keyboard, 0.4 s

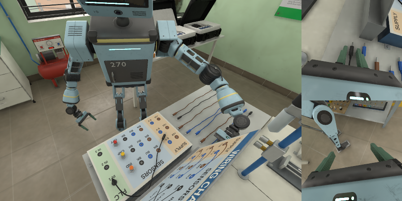R -512 1031 765, 66 73 -18, -31 5 -95, 110. L 345 674 326, -59 65 -48, -64 0 77, 27. Base. Camera 1512, 2 69 73, 100 -3 0

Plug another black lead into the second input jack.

L> f4 x27
